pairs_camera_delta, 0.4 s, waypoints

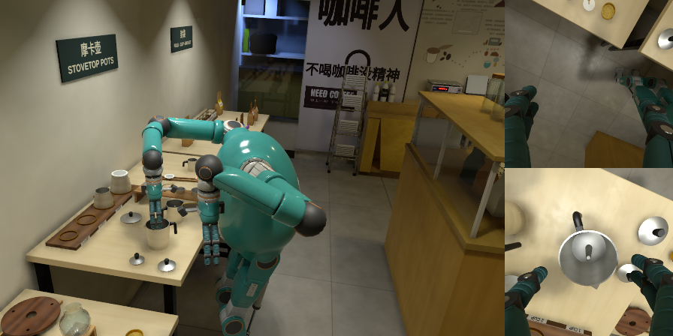R -367 187 1452, -4 92 40, 23 40 -89, 108, tips 0 -63 146, 12 62 147, -12 62 147. L -124 217 1073, -5 92 38, -23 -38 90, 126, tips 0 75 145, 12 -74 147, -12 -74 147. Base. Camera 1734, 5 -92 -39

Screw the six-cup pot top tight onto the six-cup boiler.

R: position x=+1 y=+3 z=+1 rotation rx=-0.3 ry=+0.0 rz=-0.1 grip=-4 thumb thumb_x=+0 thumb_y=+4 thumb_z=+0 index index_x=+0 index_y=-4 index_z=+0 middle middle_x=+0 middle_y=-4 middle_z=+0 | L: position x=+0 y=+0 z=+0 | base forward=+0 left=+0 turn_left=+0.0
